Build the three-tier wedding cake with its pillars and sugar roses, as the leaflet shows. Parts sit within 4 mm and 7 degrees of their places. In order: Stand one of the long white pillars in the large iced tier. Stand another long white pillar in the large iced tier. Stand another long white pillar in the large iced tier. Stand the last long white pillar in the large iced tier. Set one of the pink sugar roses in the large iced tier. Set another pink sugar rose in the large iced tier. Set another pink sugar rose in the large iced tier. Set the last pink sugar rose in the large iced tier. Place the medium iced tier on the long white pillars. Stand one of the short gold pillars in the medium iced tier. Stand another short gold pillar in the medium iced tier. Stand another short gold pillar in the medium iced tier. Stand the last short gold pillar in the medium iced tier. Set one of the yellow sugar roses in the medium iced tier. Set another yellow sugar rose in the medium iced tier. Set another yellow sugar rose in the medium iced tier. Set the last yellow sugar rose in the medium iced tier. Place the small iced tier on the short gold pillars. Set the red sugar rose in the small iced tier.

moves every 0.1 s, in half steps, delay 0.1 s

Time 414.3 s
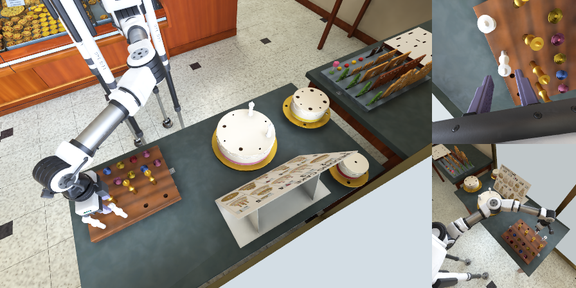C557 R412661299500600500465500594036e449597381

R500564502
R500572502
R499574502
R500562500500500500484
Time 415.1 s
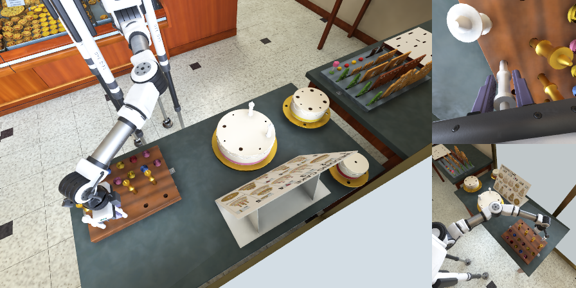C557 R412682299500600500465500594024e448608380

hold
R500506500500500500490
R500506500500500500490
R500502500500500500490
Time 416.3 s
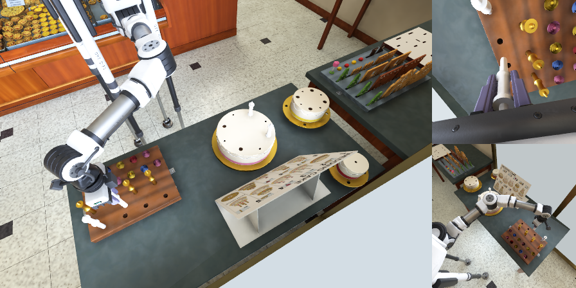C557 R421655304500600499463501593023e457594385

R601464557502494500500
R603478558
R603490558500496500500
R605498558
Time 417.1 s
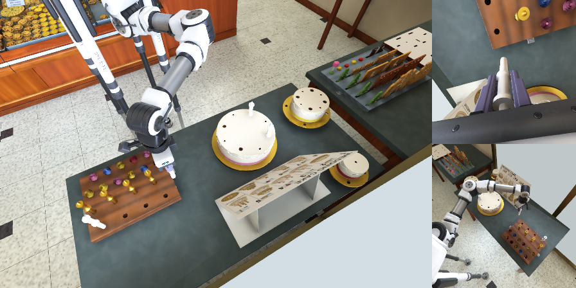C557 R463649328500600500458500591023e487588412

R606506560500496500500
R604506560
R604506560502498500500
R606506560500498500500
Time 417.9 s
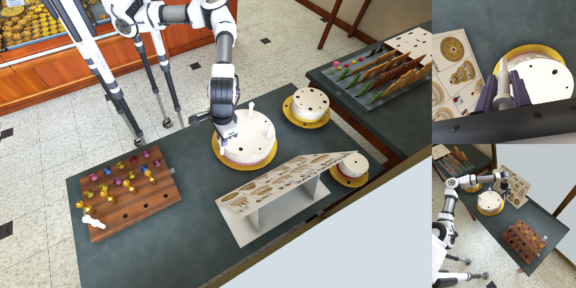C557 R505652352500600500454500589023e500589440

R584516549
R563518536
R534514520
hold
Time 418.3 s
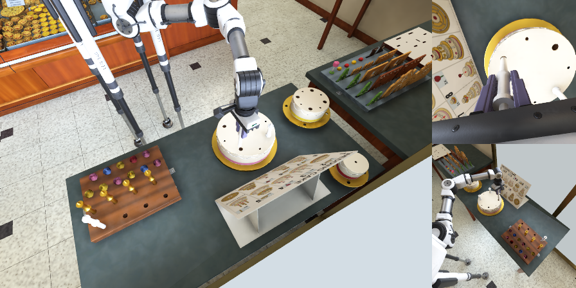C557 R521655361500600501453499588023e502592448

hold
hold
hold
R502516500498500499500
R502530500
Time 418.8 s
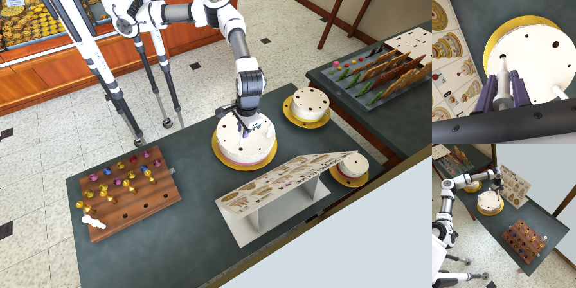C557 R522655361500600501453500588023e502592448

R502536500
R500532498
R500540498
R500550500
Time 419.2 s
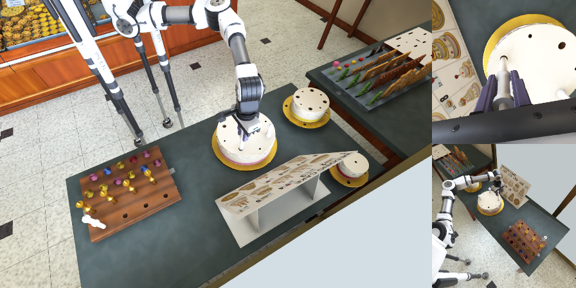C557 R522661361501600500453501588023e503595449

R500558500
R500560498
R502558500
R501552498
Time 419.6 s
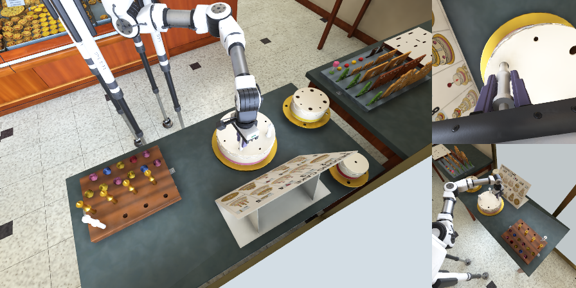C557 R522672361500600500453500588023e503601448

R501538498
R501524498500500498513
R501512498
hold
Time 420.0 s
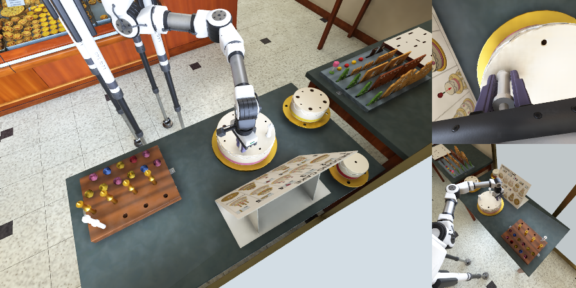C557 R522681361500600500453500588023e503605447

hold
hold
hold
hold
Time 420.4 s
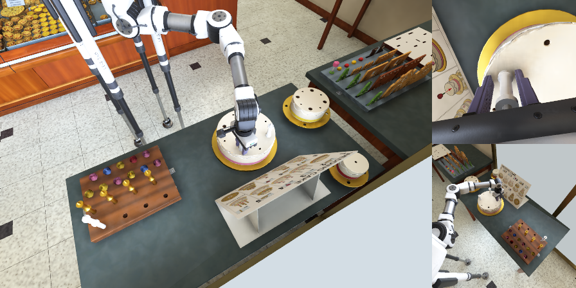C557 R522681360501600500453501588036e503605447

hold
hold
hold
hold
R500472500
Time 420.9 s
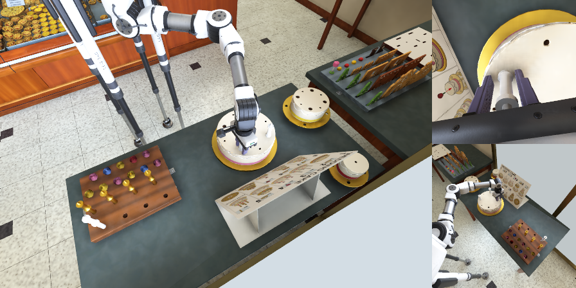C557 R522681360501600500453501588036e503605447

R500442500
R500408500
R496394499
R476392485500498502500
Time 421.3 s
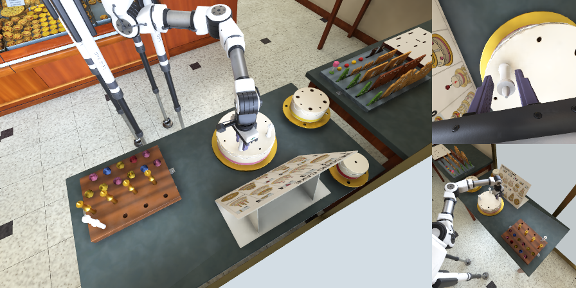C557 R522671360501600500453501588036e503600448

R452406473
R425432457500496500500
R410458446
R399480441500496500500
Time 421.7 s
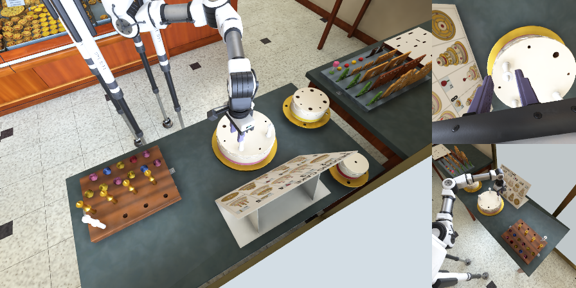C557 R514652356501600500451501587036e501590445

R397492442
R397500442500496500500
R397504442
R395508442500498500500
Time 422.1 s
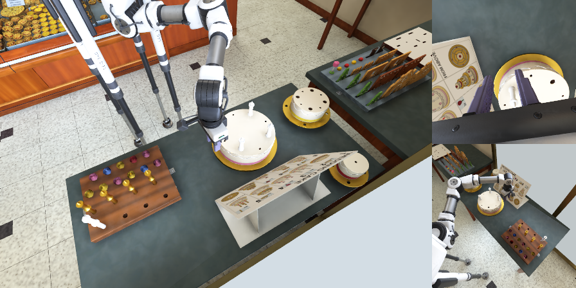C557 R490649343501600500449501586036e497587431

R395510442500498500500
R396510440500496500500
R396508440
R397510442498498500500
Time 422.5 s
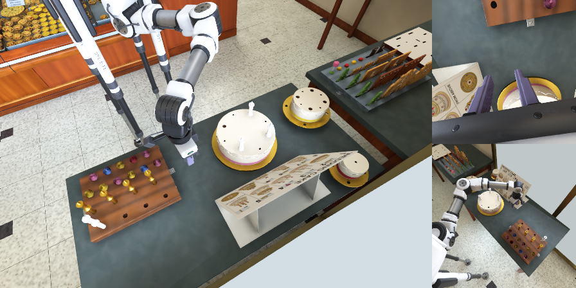C557 R471651332501600500448500585036e491588420

R397510443498498500500
R397510442500496500500
R395510442
R395510442500498500500
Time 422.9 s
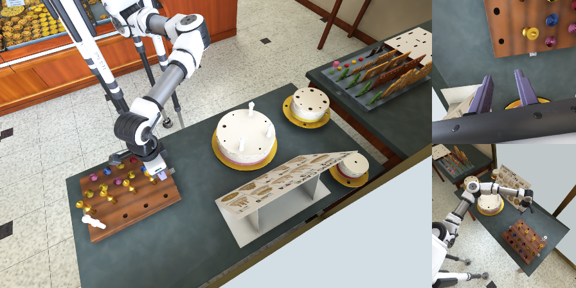C557 R450653321500600500446500584036e481589405

R397508442498498500500
R397508442
R395510442498498500500
R395512444500496500500
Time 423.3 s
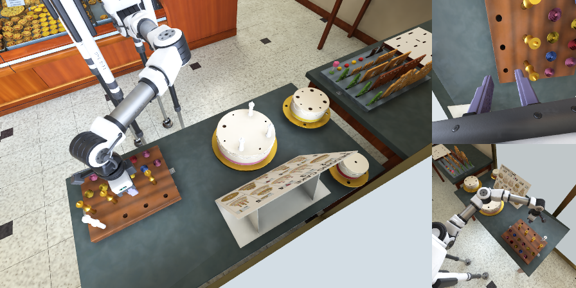C557 R429655309500600500445500583036e466591391

R397514443
R397514443500496500500
R399516445
R416520453498498500500
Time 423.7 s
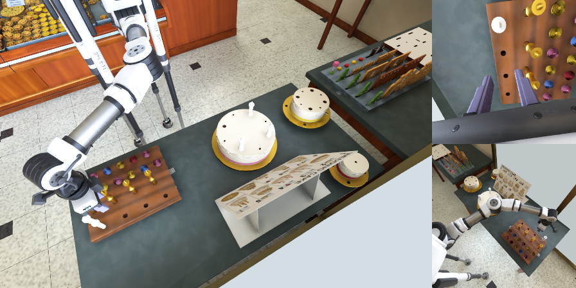C557 R408657297500600501443499582036e445595379

R438520466
R468514481
R488504493
hold
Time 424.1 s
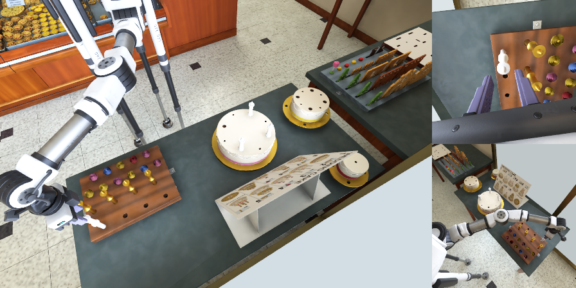C557 R394661290500600500442500581036e426599374

hold
hold
R500520500
R500542500
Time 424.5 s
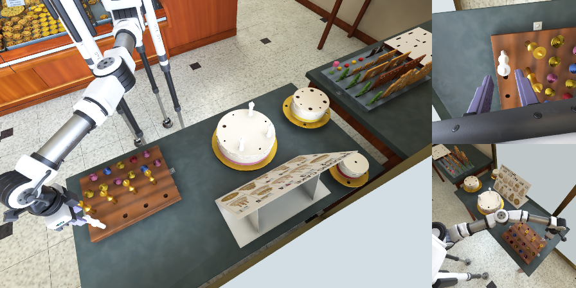C557 R394661290500600500442500581036e426600374

R500566500
R500574498
R500574500
R500564500500500498484
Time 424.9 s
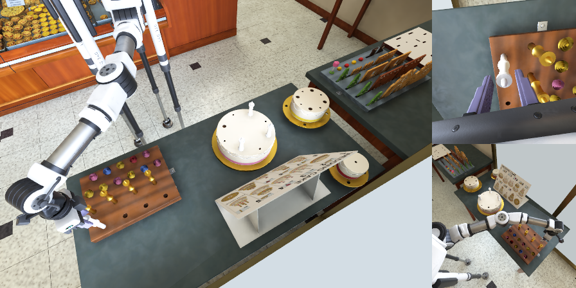C557 R394672290500600500442500581036e426605374

R500548500
R500532500
R502516500
hold
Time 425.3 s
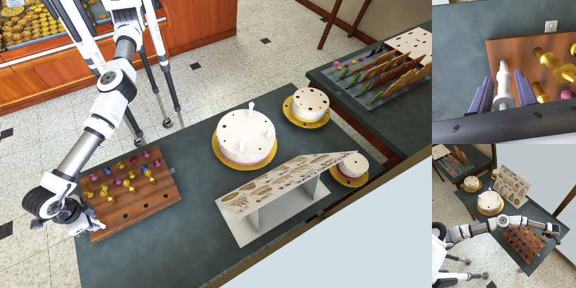C557 R394683290500600500442500581026e423611374

hold
R500504500500500500490
R500504500500500500490
R500498500500500500490
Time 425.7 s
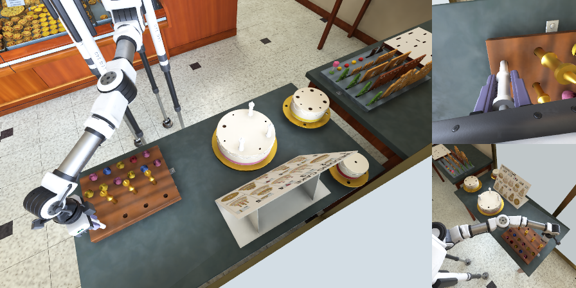C557 R394683290500600500442500581023e424611374

R500476500
R500448500
R502412501500498502500
R508394506
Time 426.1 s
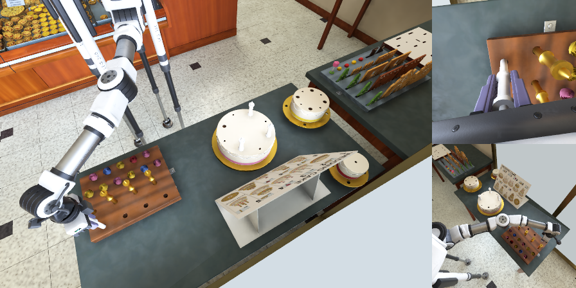C557 R394678290500600500442501581023e425608374

R518386516500498500500
R530392528500496500500
R545402540
R558416551502496501500
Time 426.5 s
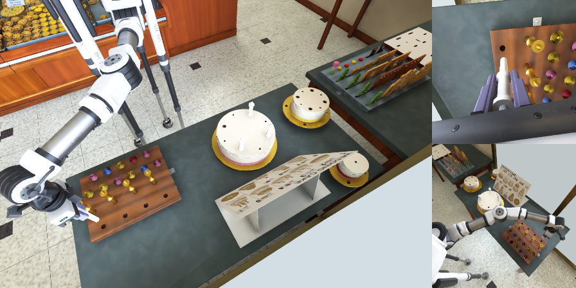C557 R398657293500600499440501580023e434596376

R571438562
R580458571502496500500
R585476576
R586490577500498500500
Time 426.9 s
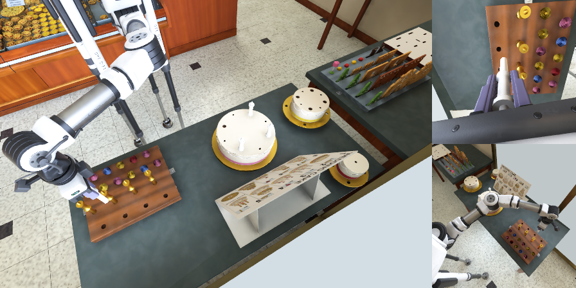C557 R411643305500600500438500579023e454587384

R587502577500498502500
R588508579
R588510579502498501500
R586512579502498500500
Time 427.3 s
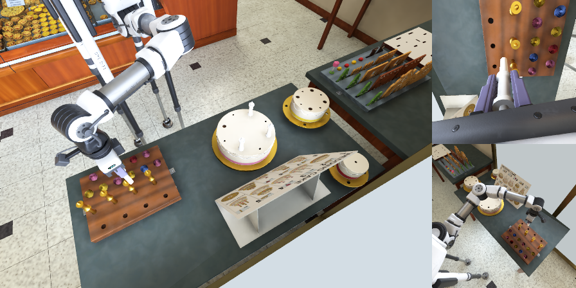C557 R429642321500600499437500578023e474584399

R587512577502496500500
R588512579
R588512579
R586512579500498500500
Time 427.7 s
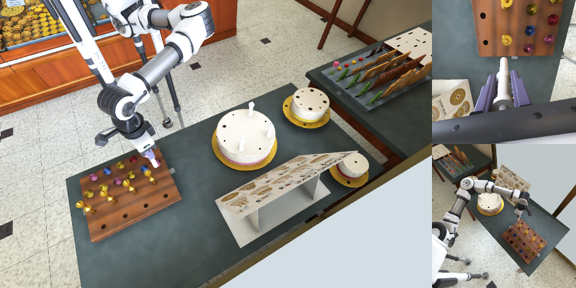C557 R449645339500600500436500577023e491583421

R586512577e547512595
R587512577500498500500
R588512579
R586512579502496501500
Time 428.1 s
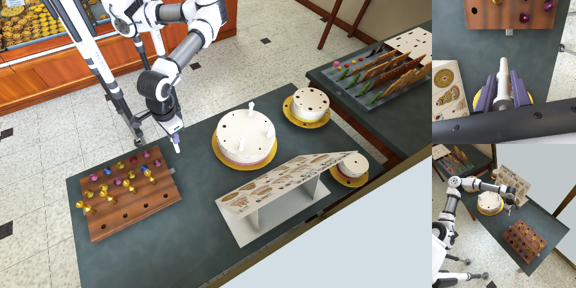C557 R464647352500600499435501576023e498585436

R586512579
R586512579
R586514579500498500500
R588514579500496500500
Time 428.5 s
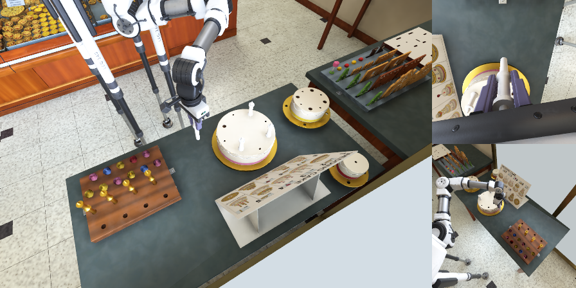C557 R482650368500600500434500575023e502586456

R586518579
R583520576502498500500
R568522563
R551520545500498500500
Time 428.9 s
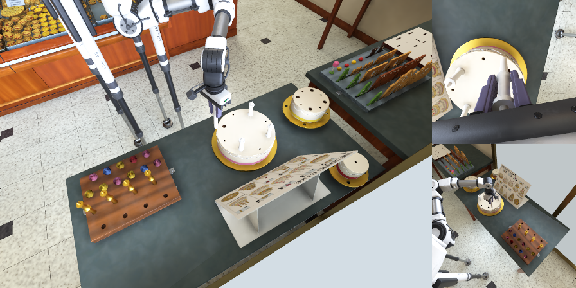C557 R499653384500600500432500573023e503588474

R527514524
R510506508
hold
hold
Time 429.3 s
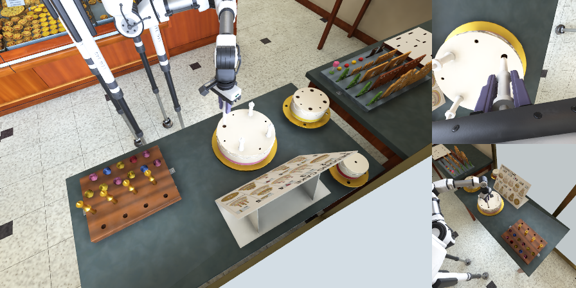C557 R506656390500600500432500573023e502590480

R500500500
R500508502500500498500
R499524502
R497534503500500498500
R499532502
